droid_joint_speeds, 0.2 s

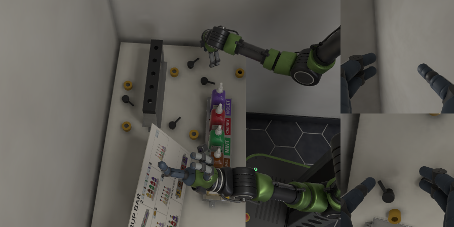R joints 12 5 82 -30 -61 -131, 517 -365 86, -4 -1 -100, -60 80 2, 67, tips 0 -43 146, 12 42 147, -12 42 147. L joints 15 -18 142 0 -12 0, 462 322 692, 45 12 88, 85 23 -47, 63, tips 0 41 146, 12 -40 147, -12 -40 146. Torso joints 793. Base. Camera 393 579 1548, 13 -39 -91, -96 -29 -1

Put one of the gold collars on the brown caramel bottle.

[-0.05, -0.22, 0.63, -0.02, -0.06, -1.10, 0.45, 0.000, 0.000, 0.000, 0.000, 0.000, 0.000, 0.000, 0.000, 0.000, 0.00, 0.00, 0.00, -0.02, 0.00, 0.02, 0.50, 0.000, 0.000, 0.000, 0.000, 0.000, 0.000, 0.000, 0.000, 0.000, 0.000, 0.000, 0.000, 0.00]
